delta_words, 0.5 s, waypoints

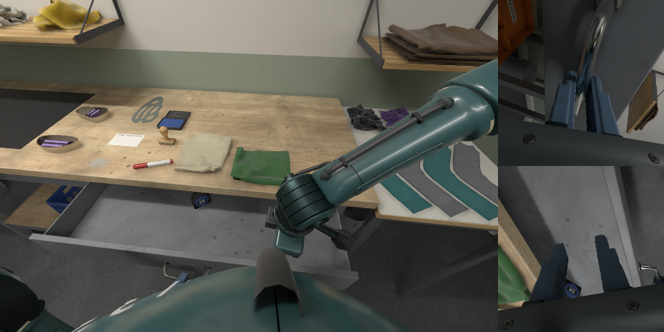R 78 432 211, 2 97 26, -23 26 -94, 30. L -184 634 169, 39 25 89, 9 -97 23, 12. Base. Head 6 46. Camera 1186, 0 72 70, 100 0 0

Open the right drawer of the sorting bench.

R right 0 L left 2 near 32 cw 1 tipleft 1 close 12 B500500500 E500500
